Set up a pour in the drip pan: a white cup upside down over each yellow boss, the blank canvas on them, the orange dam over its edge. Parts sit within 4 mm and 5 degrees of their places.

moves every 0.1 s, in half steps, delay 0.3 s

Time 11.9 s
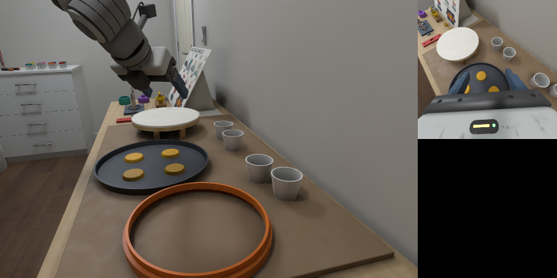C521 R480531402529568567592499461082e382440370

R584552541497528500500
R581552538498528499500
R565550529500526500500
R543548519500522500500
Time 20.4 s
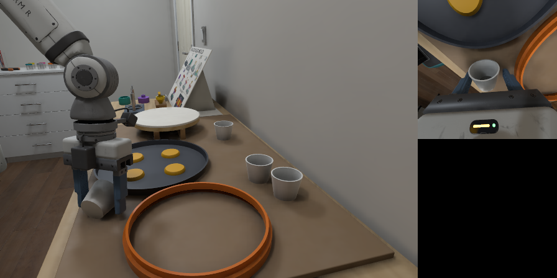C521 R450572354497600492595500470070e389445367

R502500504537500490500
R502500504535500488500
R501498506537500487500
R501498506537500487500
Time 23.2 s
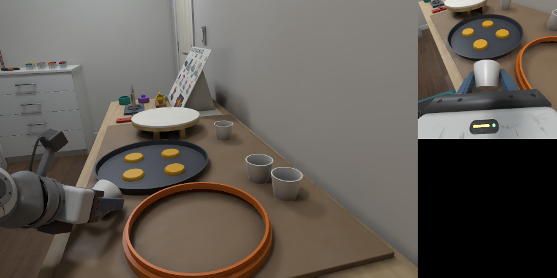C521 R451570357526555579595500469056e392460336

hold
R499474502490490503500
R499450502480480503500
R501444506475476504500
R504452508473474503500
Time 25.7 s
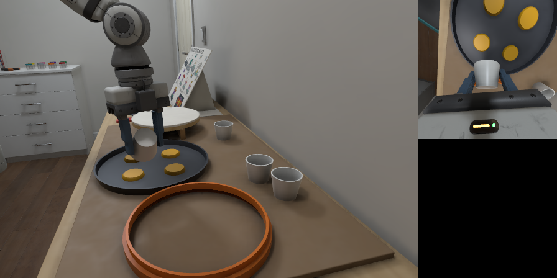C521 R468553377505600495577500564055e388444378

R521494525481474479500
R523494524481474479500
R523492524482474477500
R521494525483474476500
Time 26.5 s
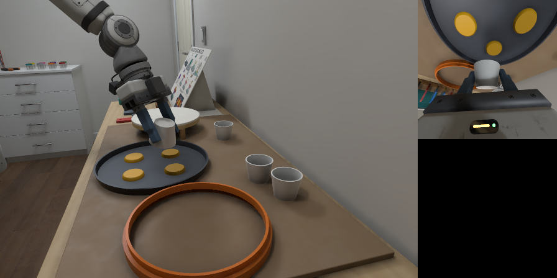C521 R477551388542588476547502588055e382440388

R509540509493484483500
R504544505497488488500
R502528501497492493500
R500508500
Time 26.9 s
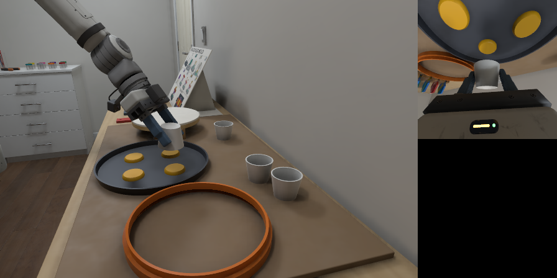C521 R481555392558577476532505595055e384442391

hold
hold
hold
hold
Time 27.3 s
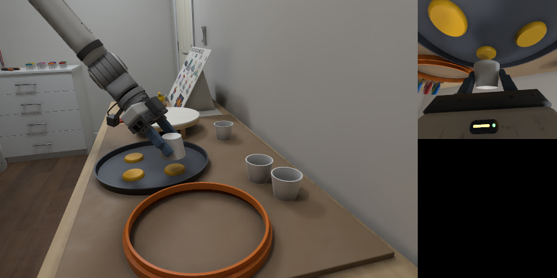C521 R481560392563575478528505596055e387444392

hold
R501520498
R502538497
R504538498
R500528500
R499520502
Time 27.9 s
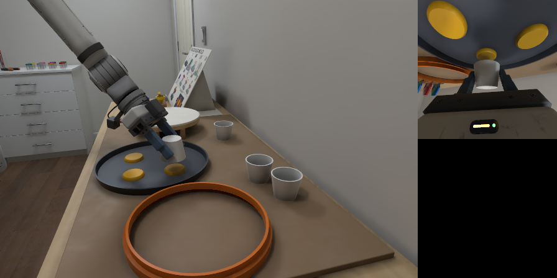C521 R481563392563575478528505596055e388445392

R500518500
R500510500
R500502500500500500515
hold
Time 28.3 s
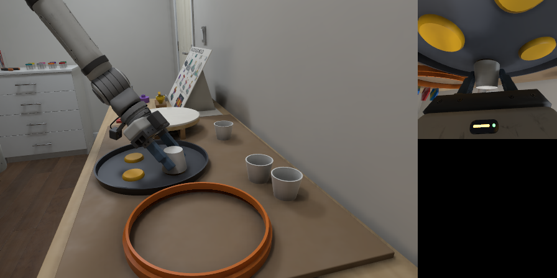C521 R481570392563575478528505596055e393449393

hold
hold
hold
hold
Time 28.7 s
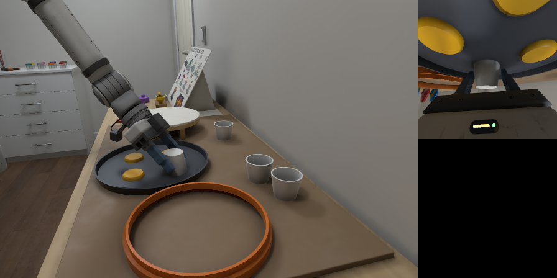C521 R481570392563575478528505596066e393450393

R498466499503504500500
R500434500506510499500
R503420507513516499503
R506428516519522501504
R509450521524526500500
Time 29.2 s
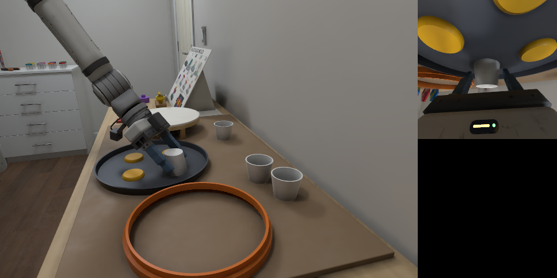C521 R481568392562575477529505596070e391448393

R511474525527526500500
R514492525527526500500
R514500525526528501505
R511500525526528501500
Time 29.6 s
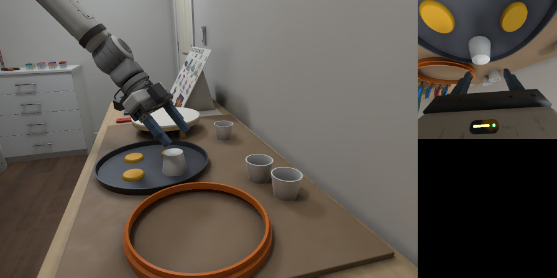C521 R483552396559578479546490588074e383442392

R512500528527526500500
R513500527527526500500
R513502527528526503500
R513502527528524503500
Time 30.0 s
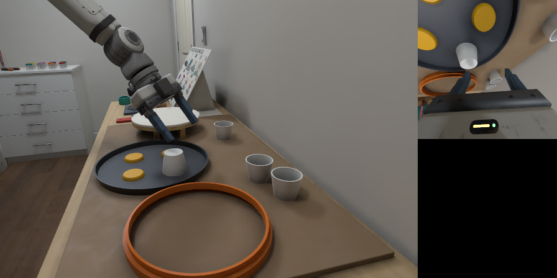C521 R485552401554582482561476576079e385443393

R511500525528524503503
R511500525528524503500
R513500527528524503500
R512500528529524504500
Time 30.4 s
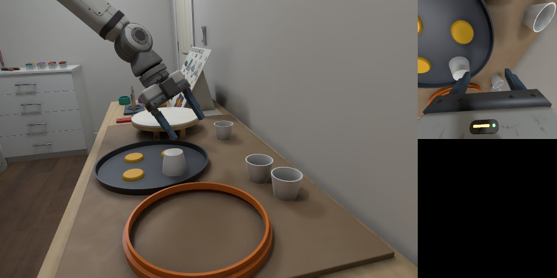C521 R488552407550586490574463556079e387445394

R512500528529524504500
R513500527529524504500
R513500527529524504500
R513498527529524504500
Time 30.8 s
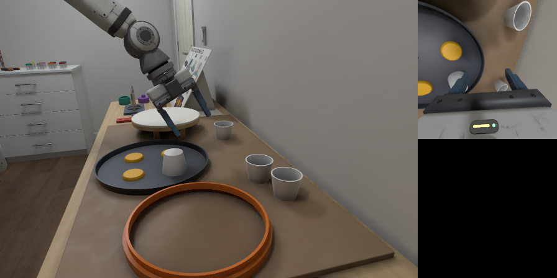C521 R491552414547588500585455529082e390447394

R512498528529524504500
R513498529529522504500
R513498529529522504500
R513500529531522505500
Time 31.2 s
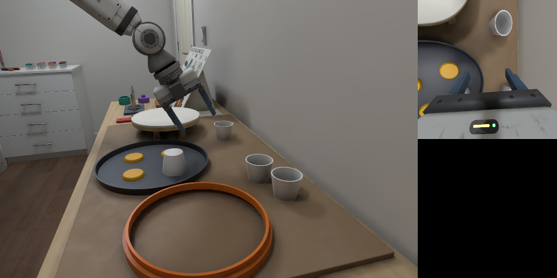C521 R494552419545589510589454506082e392449394

R515498528531522505500
R515498528530522507500
R512498528530522507500
R513498529530522507500
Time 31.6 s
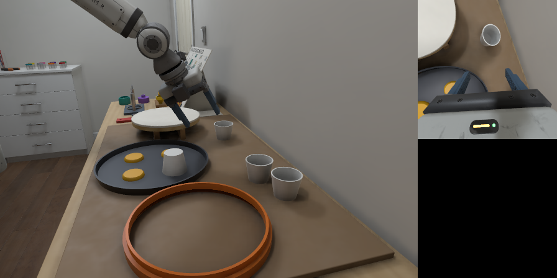C521 R497552425544587522589459480082e394451394

R515496528530520507500
R515496528530520507500
R515498528530522507500
R513500527530522507500
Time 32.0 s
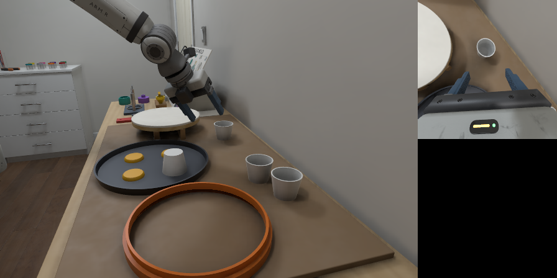C521 R500552431545583534586471457082e397453394

R513504524530520507500
R510510517525518506500
R506518509518516506500
R502514504510510503500
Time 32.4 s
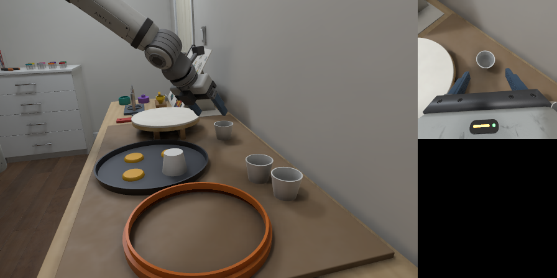C521 R503551437547577544578487439082e399456394

hold
hold
hold
R500500500
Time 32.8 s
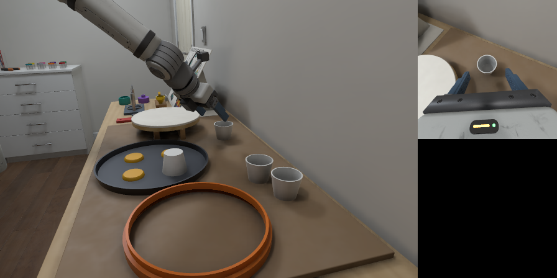C521 R504554440549572549571500430082e401459394

hold
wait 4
R507520510
R518540520502498501496
R523552526
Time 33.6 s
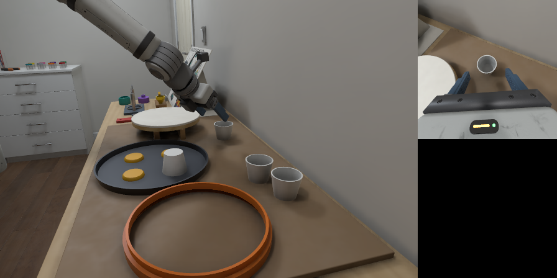C521 R504554440549572549571500429082e401459394

R523548524500500500489
R520542524
R521538522500500500494
R519532518
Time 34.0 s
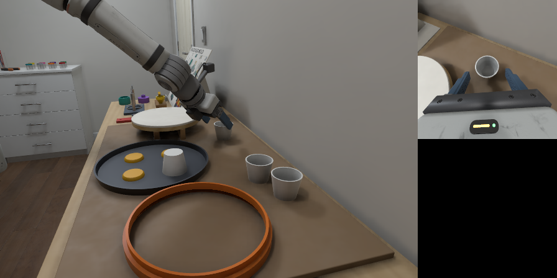C521 R508563444548572550572501430077e406465396

R514522515
R507510507
R503502502
hold
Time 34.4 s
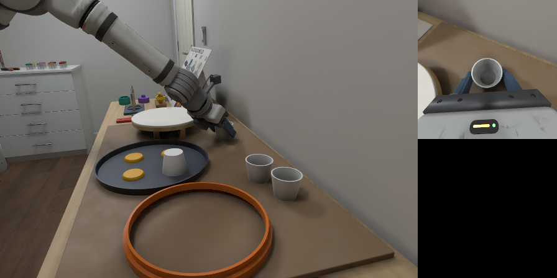C521 R512571449548572550571501430066e410473399

hold
R498500499500500500497
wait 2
R499498502500500500497
hold
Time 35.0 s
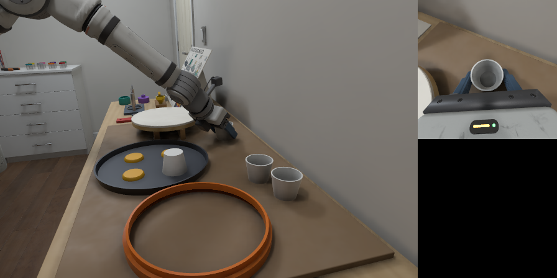C521 R513572449548572550571501430066e411475400

R500500500500500500497
hold
R500500500500500500497
hold
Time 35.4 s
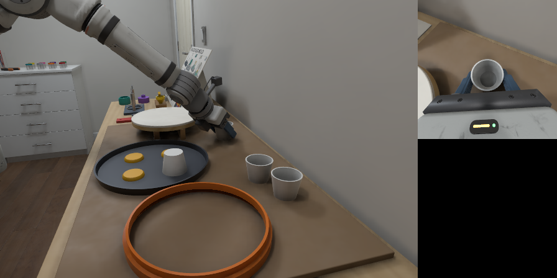C521 R513571449548572550571501430061e411475400

R500498500500500500497
hold
hold
hold
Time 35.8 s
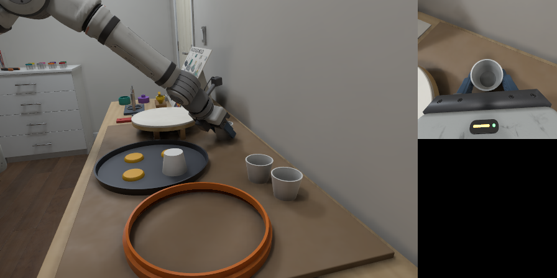C521 R513572449548572550571501430056e411475400

hold
R495470497494496505500
R491442489486494512500
R479426470478492516500
R467432449473490520500
R454446427471490523500
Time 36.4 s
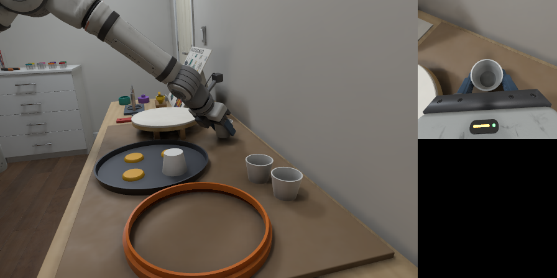C521 R513567449545575549573500431056e411474400

R443460415471490523500
R439472410474490523500
R438478409475488521500
R436484405473488520500
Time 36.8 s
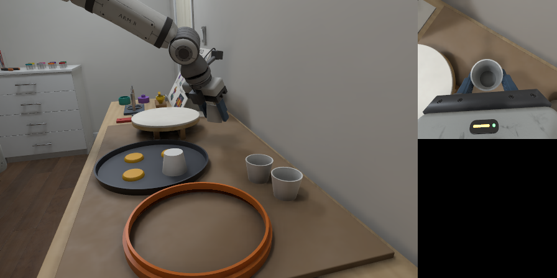C521 R505554437530589535578499437056e405465397

R434488403470488521500
R434492403470490521500
R436496405470490521500
R436500405470488518500
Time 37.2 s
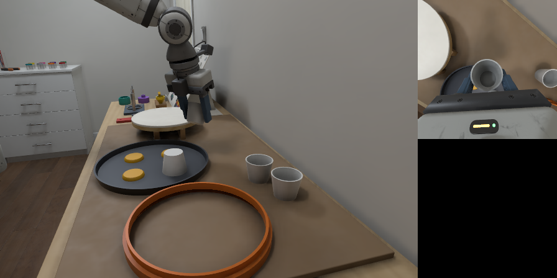C521 R491550416514597519583499444056e400456391

R434504406470488518500
R434510406470488518500
R436516405470488518500
R437520406470488518500
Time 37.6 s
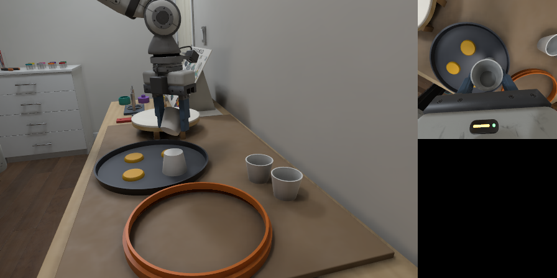C521 R478549395500600497587498451056e395451387

R438524409468490517500
R439530410470490515500
R441534414471490513500
R446538422473490513500
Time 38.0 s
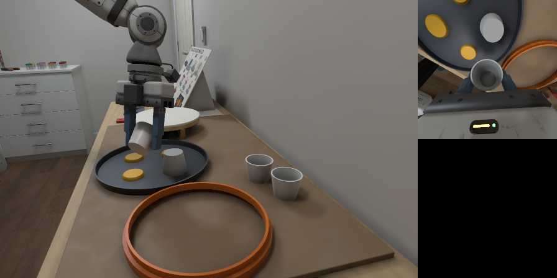C521 R464552375489596474591499458056e392447383

R455542433475490511500
R470550456479492509500
R484554478483494507500
R494546491489496505500
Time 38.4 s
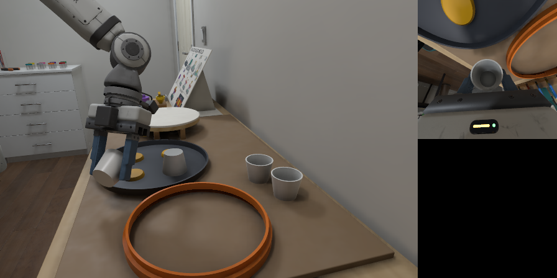C521 R453560356484587454594499465056e392447380

R497532498495498504500
R497516500
hold
R500500500
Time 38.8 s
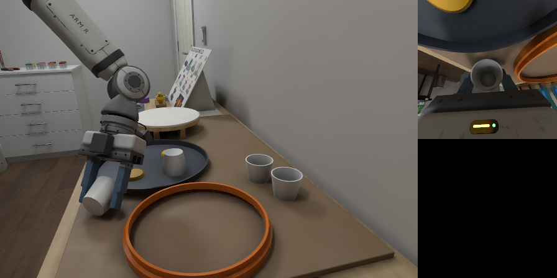C521 R450571351482580444595500469056e399454381

R500500500
R500500500500500500514
hold
hold
hold
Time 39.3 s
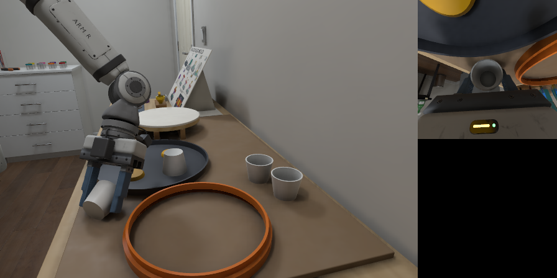C521 R450571352481580443595500469056e399454381

R500500500501500498500
R502500501512500494500
R500502503523500492500
R499502502531500491500
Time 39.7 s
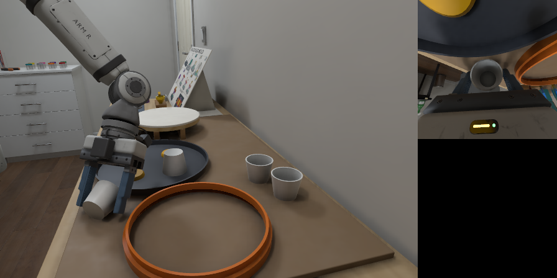C521 R450572352481580443595500469070e399454381

R500502503535500488500
R502500504535500488500
R499500504535498488500
R501502506535498488500
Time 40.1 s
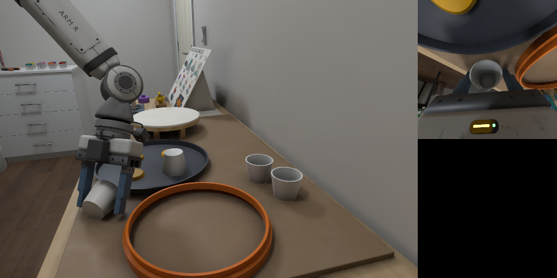C521 R450572352486589456595500469070e396451377

R499502504537500490500
R501500506537500490500
R501500506535500488500
R501500506535500488500
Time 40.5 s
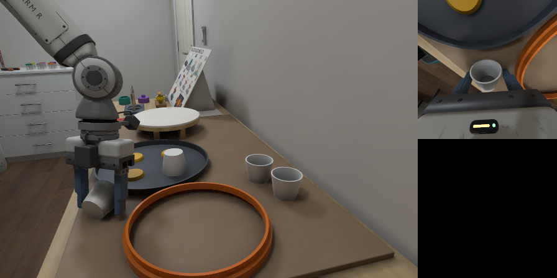C521 R450572353494598481595500470070e391446371

R499500504535500488500
R501498506537500487500
R501498506538500488500
R501498506537500490500
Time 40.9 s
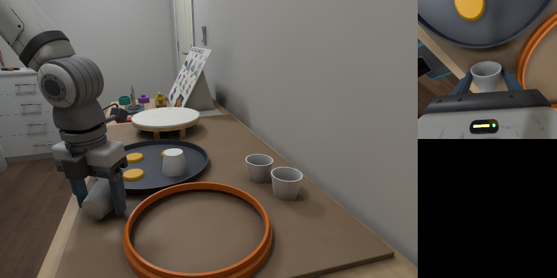C521 R450572354502600508595500470070e388445363

R502498504535500488500
R502496504537500487500
R502496504537500487497
R501498506535500488500
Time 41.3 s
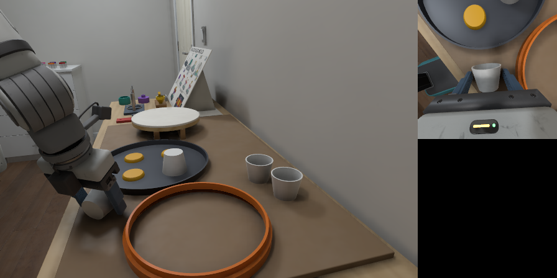C521 R451572355511593535595500469070e387447355

R501498506535500488500
R499496504535500488500
R500496503535500488500
R500496503533500489500
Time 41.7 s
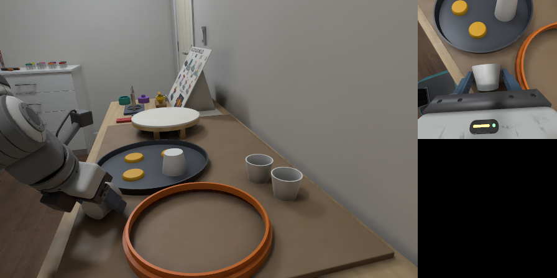C521 R451571356519579558595500469067e389451347

R500498503526500491500
R499498502515500496500
hold
hold
